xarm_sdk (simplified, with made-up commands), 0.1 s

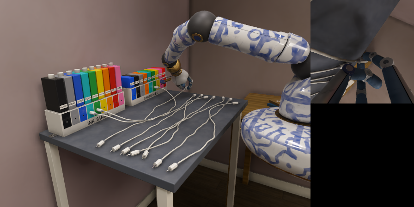R 622 -264 44, 5 -71 -70, 5 -70 71, 19, tips 0 28 102, 12 3 148, -13 4 148. Base. Camera 36 803 352, 57 -76 -31, -81 -59 -4
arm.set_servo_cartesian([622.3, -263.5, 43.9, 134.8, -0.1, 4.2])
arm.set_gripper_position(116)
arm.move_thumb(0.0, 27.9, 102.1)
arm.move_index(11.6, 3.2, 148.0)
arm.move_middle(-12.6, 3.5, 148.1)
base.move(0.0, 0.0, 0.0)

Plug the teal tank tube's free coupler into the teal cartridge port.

arm.set_servo_cartesian([625.8, -256.1, 63.5, 135.5, 0.0, 13.7])
arm.set_gripper_position(30)
arm.move_thumb(0.0, 27.9, 101.1)
arm.move_index(0.7, 1.4, 143.2)
arm.move_middle(-1.3, 2.2, 143.4)
base.move(-0.1, 0.0, 0.0)
